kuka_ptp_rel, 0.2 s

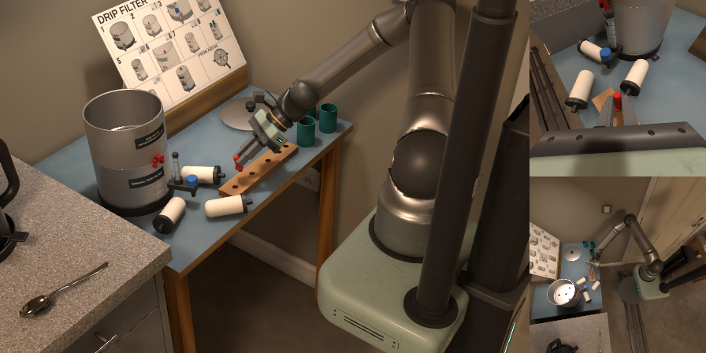R joints 68 66 48 109 14 24 -110, 540 -102 863, 40 64 -66, 84 -54 -1, 13. Torso joints 575. Base. Camera -284 892 1809, 48 -63 -61, -80 -60 -1

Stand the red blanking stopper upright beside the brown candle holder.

PTP_REL {A1 5.02, A2 8.78, A3 3.87, A4 0.56, A5 -0.83, A6 1.21, A7 -6.33}
GRIP(0.2)
